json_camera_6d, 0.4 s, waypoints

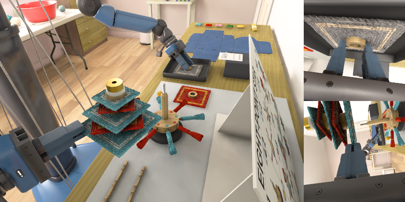R -143 56 384, 74 -43 52, 6 80 59, 3. L 173 -172 961, 62 78 8, 57 -52 64, 32. Base. Camera 473, -6 -80 -59
{"right": {"position": [-0.143, 0.056, 0.384], "rotation": [0.674, 0.407, -0.617, 0.057, 0.803, 0.593], "gripper": 0.003}, "left": {"position": [0.173, -0.172, 0.961], "rotation": [-0.539, 0.356, 0.763, 0.566, -0.518, 0.641], "gripper": 0.032}, "base": [0.000, 0.000, 0.000]}

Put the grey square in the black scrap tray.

{"right": {"position": [-0.143, 0.056, 0.384], "rotation": [0.673, 0.404, -0.620, 0.064, 0.803, 0.592], "gripper": 0.000}, "left": {"position": [0.173, -0.172, 0.961], "rotation": [-0.540, 0.352, 0.764, 0.568, -0.517, 0.640], "gripper": 0.054}, "base": [0.000, 0.000, 0.000]}
